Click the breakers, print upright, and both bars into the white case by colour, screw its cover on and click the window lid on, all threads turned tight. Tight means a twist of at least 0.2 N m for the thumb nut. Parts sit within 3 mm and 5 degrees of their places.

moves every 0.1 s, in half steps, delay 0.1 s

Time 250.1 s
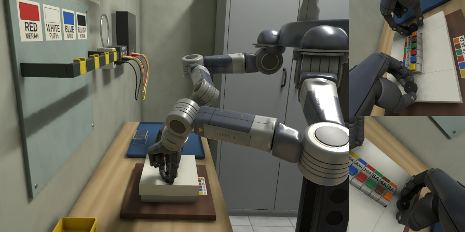C515 R500596484500600501401500487031t515524625i524569626m506570625r490540562l478540556e522530562 L499596441500600500541500409016t515470624i524438625m506439625r490457556l478458551e574551378

R503500503500434500500r500500502l500500502
R501498502500446500500r500500502e512480543
R501498502498460501500r500500502l501500501
R501498502498478501500r500500502l501500501
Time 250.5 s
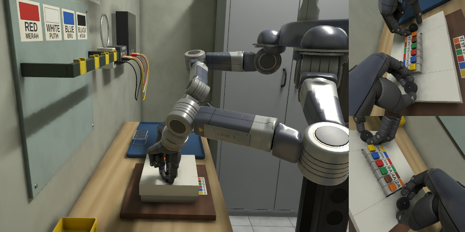C515 R500596484500600501417500445030t515524625i524569626m506570625r490540564l478540558e526526575 L499596441500600500541500409016t515470624i524438625m506439625r490457556l478458551e574551378

Rr500500502
hold
Rl500499501
Rt500505500i500495500m500496500
Rt500506500i500494500m500495500
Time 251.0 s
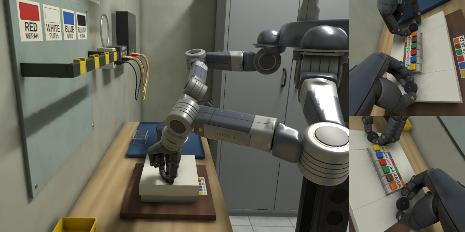C515 R499596484500600500420500440030t515525625i524569626m506569625r490540566l479539559e526525577 L499596441500600500541500409016t515470624i524438625m506439625r490457556l478458551e574551378

Rt500506500i500494500m500495500
R503500501500502500500t500505500i500494500m500495500
Rt500500499i500499500m500495500
R503500501500502500500t501513496i499493498m500495498r500500499l500501499 Lt501477491i497515494m500511495
